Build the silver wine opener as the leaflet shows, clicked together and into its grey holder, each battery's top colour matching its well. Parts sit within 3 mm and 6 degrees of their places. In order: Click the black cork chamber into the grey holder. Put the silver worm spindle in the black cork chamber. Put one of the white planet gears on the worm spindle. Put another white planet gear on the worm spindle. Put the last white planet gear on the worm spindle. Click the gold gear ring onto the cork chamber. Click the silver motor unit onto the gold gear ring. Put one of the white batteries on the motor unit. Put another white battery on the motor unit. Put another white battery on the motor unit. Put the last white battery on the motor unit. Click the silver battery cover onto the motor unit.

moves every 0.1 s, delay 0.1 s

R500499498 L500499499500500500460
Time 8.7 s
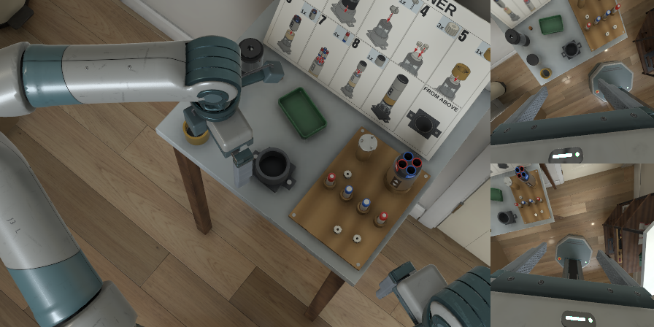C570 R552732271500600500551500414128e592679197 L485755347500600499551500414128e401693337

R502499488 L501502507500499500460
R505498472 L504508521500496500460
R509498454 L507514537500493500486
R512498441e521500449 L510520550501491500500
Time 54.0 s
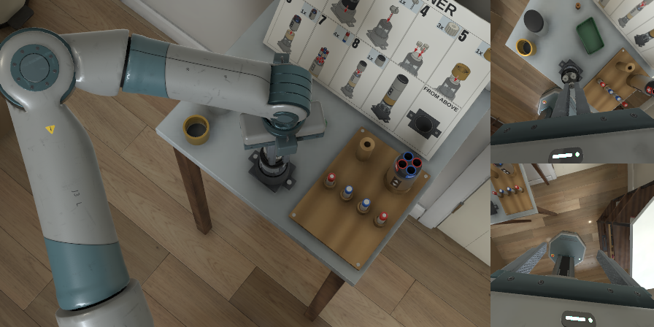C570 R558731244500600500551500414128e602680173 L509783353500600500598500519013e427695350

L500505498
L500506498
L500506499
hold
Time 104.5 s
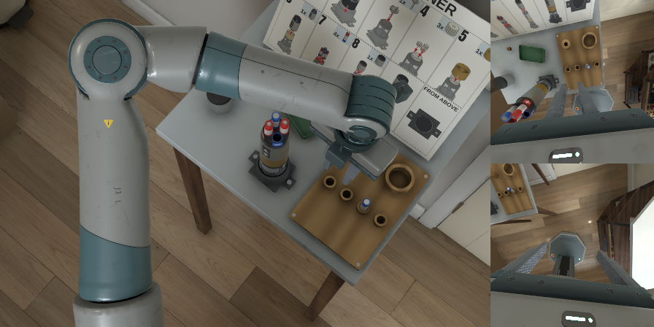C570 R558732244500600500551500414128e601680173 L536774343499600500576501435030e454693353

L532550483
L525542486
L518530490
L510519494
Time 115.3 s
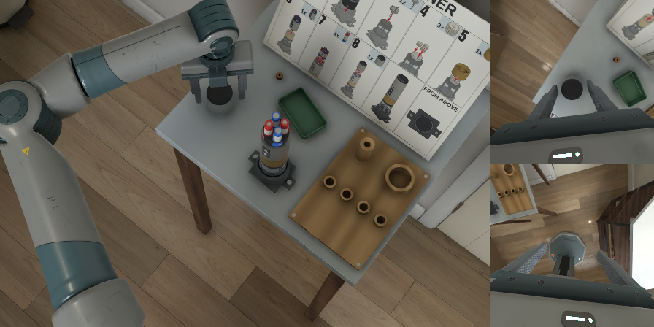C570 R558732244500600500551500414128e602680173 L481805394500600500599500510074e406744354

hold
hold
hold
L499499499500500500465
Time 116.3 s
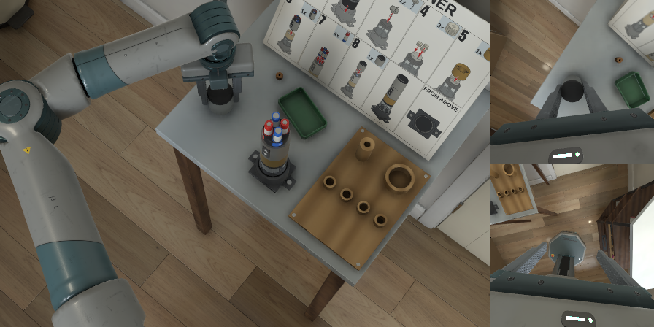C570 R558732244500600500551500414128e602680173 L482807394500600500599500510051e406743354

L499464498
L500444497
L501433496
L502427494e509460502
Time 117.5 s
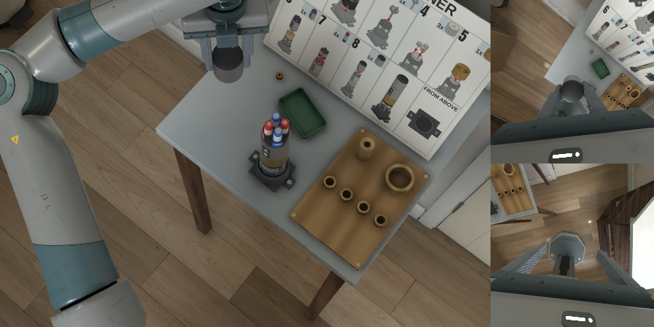C570 R558732244500600500551500414128e602680173 L488753385500600500599500510051e413712352

L533454452
L537468448
L538481446
L534494451
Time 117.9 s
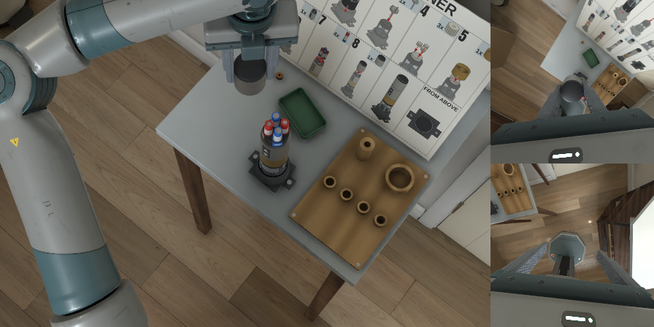C570 R558732244500600500551500414128e602680173 L498740371499600500599501510051e418693346

L528502458
L520505470
L512505481
L506503490
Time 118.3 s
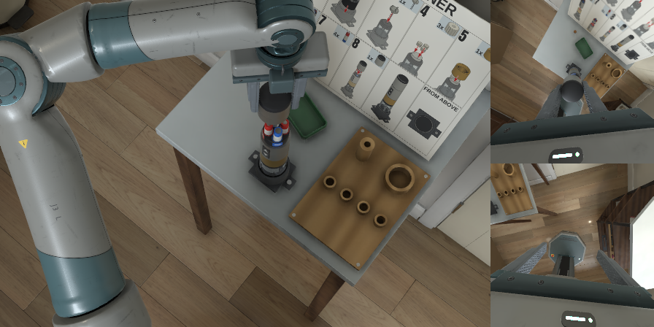C570 R558732244500600500551500414128e601680173 L507740359499600500599501510051e424686344

hold
hold
hold
L500510498
L500520498
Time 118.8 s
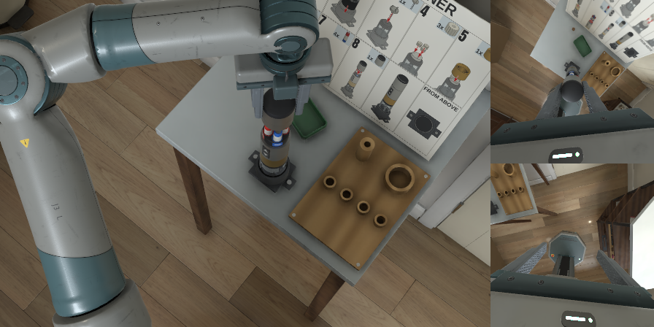C570 R558731244500600500551500414128e601680173 L508741358500600500599500510051e425685344

L500527498
L500526499e499515509
L499524498
L499523498
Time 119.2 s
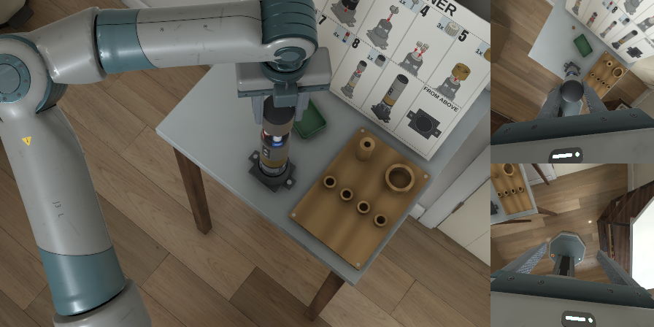C570 R558732244500600500551500414128e602680173 L508747358500600500599500510051e424688345

L499522498
L500522498
L500521499
L500518498
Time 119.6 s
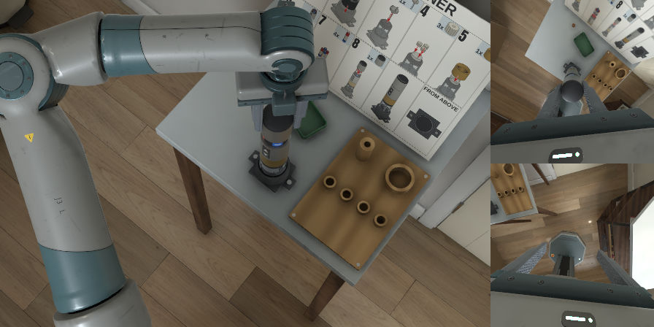C570 R558732244500600500551500414128e602680173 L508755358500600500599500510051e423692348

L499512498
hold
L499502499
hold
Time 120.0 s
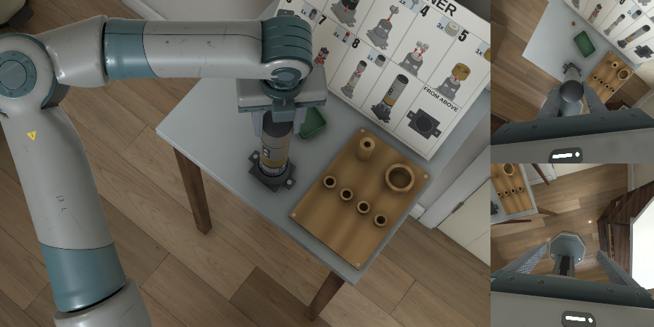C570 R558732244500600500551500414128e602680173 L508760358500600500599500510051e423694349

hold
hold
hold
L500499498501500500517
hold
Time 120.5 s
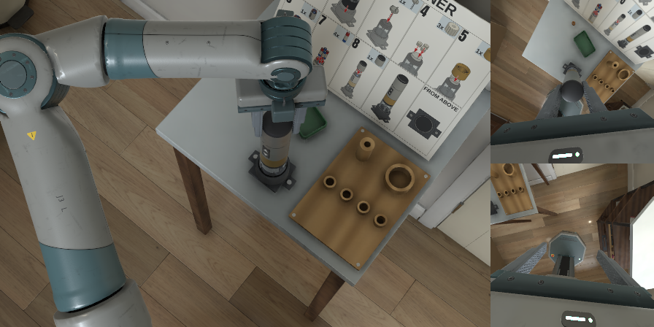C570 R558732244500600500551500414128e602680173 L508760358500600500599500510051e423694349

hold
hold
L499492499
L499480499
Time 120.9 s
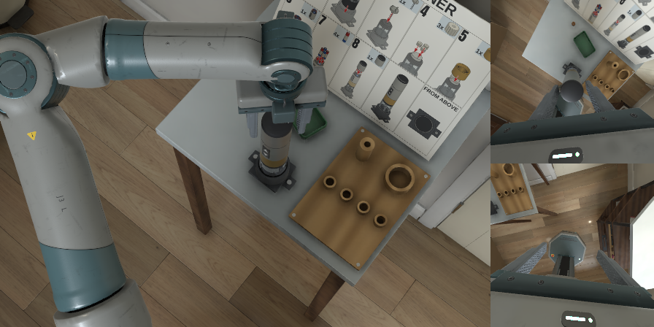C570 R558732244500600500551500414128e602680173 L508760358500600500599500510068e423694349

L499471499
L500468498
L500473498
L500482498
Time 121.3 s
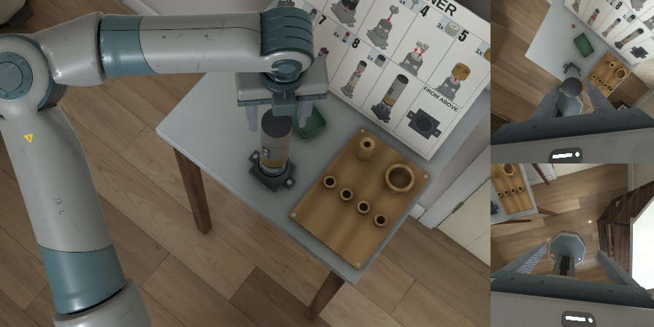C570 R558732244500600500551500414128e602680173 L508752358500600500599500510068e423691347

hold
hold
hold
hold
L499499498500500500460
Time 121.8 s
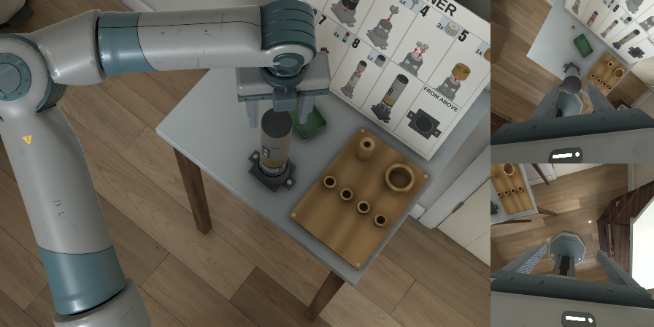C570 R558732244500600500551500414128e602680173 L508750358500600500599500510068e424689346

L499499498500500500460
L499499498500500500460
L499499499500500500471
hold
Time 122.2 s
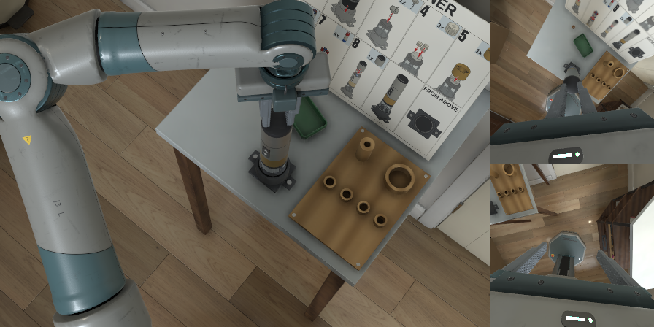C570 R558732244500600500551500414128e602680173 L508750358500600500599500510019e424689346

hold
L500500498
L500504498
L500506498
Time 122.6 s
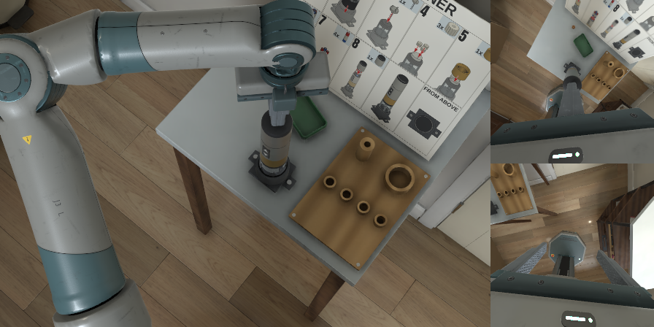C570 R558732244500600500551500414128e602680173 L508750358500600500599500510000e424689346

L499508499
L499507499
L498507499
L498508499
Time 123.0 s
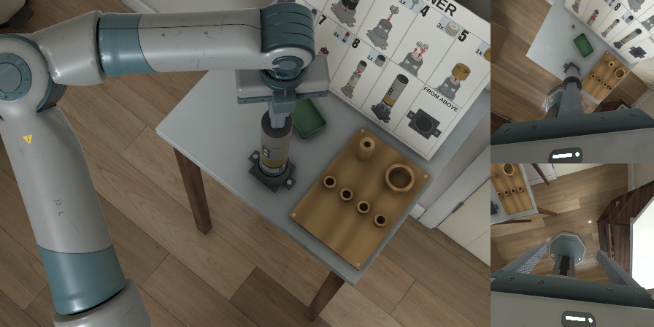C570 R558731244500600500551500414128e602680173 L508751358500600500599500510000e424690346

L498509500
L498510500
hold
L498508500
L499505500
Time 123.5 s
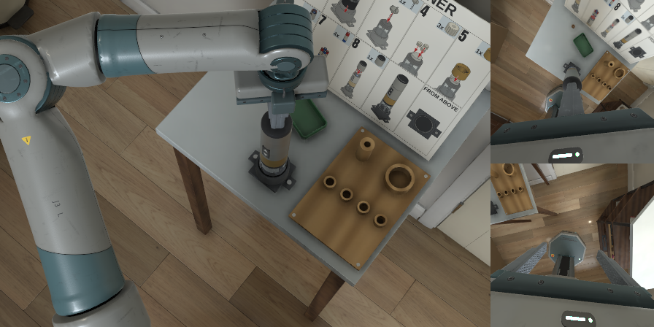C570 R558732244500600500551500414128e602680173 L508752358500600500599500510000e423691347

L499503500
L500500499
L500497499e503500502
L500493499
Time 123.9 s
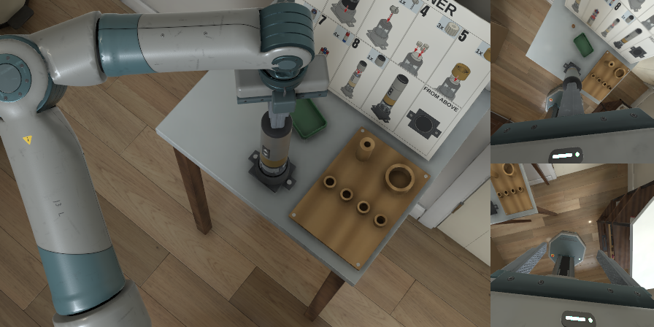C570 R558732244500600500551500414128e602680173 L508752358500600500599500510000e423690347

L500490498
hold
hold
hold
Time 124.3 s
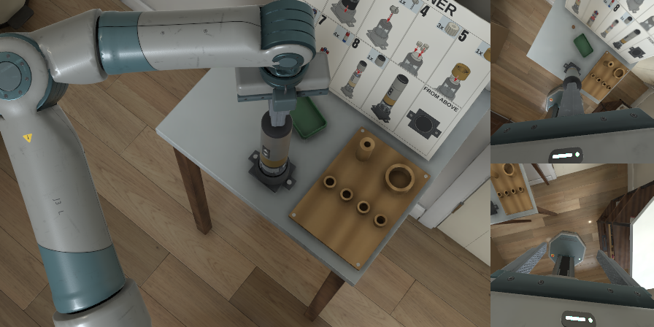C570 R558731244500600500551500414128e602680173 L508750358500600500599500510000e424690347

hold
hold
L496488493
L492477486
L486468474
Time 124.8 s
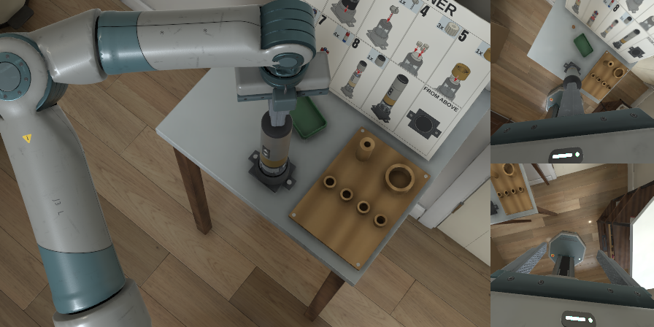C570 R558732244500600500551500414128e602680173 L507748357500600500599500510000e424689346

L482467465500500500540
L480472462500500500540
L481478465500500500540
L486486473500500500540
